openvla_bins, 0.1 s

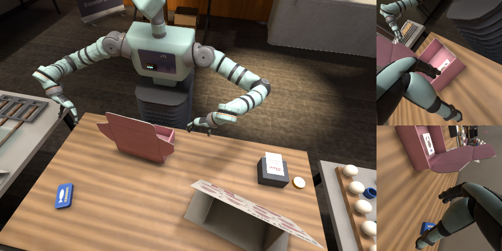R -558 -30 918, -20 90 39, 94 29 -19, 81, tips 13 -8 104, 18 86 105, 4 86 105. L 50 29 898, -4 62 78, 95 26 -16, 76, tips 13 6 104, 17 -82 106, 4 -84 105. Base. Camera 1689, 4 -62 -78

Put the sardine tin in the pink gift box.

127 133 134 128 128 128 255 128 128 128 128 128 128 128 128 128 128 133 133 128 128 128 242 128 128 128 128 128 128 128 128 128 128 128 128
